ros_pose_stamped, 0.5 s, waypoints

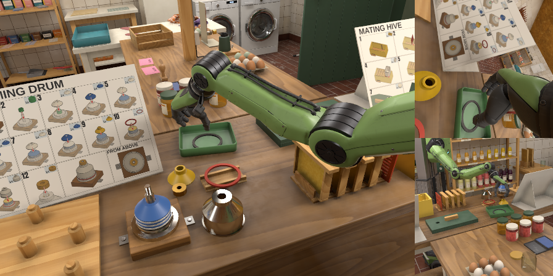R 687 -435 967, -4 -39 -92, 99 -11 0, 58, tips 15 8 124, 21 81 125, 4 81 125, -12 82 122. Base. Camera 333 196 1362, 38 -76 -52, -91 -41 -7
pose: {position: {x: 0.6866, y: -0.4345, z: 0.9670}, orientation: {x: 0.729, y: 0.654, z: -0.149, w: 0.137}}
gripper: {position: 0.0575}
thumb: {thumb_x: 0.0149, thumb_y: 0.0083, thumb_z: 0.1243}
index: {index_x: 0.0210, index_y: 0.0807, index_z: 0.1251}
middle: {middle_x: 0.0040, middle_y: 0.0810, middle_z: 0.1253}
ring: {ring_x: -0.0124, ring_y: 0.0816, ring_z: 0.1217}
base: {forward: 0.0000, left: 0.0000, turn_left: 0.000}

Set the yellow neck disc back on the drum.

pose: {position: {x: 0.6846, y: -0.3647, z: 0.9698}, orientation: {x: 0.814, y: 0.576, z: -0.059, w: 0.041}}
gripper: {position: 0.0460}
thumb: {thumb_x: 0.0149, thumb_y: 0.0157, thumb_z: 0.1245}
index: {index_x: 0.0210, index_y: 0.0762, index_z: 0.1252}
middle: {middle_x: 0.0040, middle_y: 0.0769, middle_z: 0.1253}
ring: {ring_x: -0.0124, ring_y: 0.0786, ring_z: 0.1217}
base: {forward: -0.0002, left: 0.0000, turn_left: 0.000}
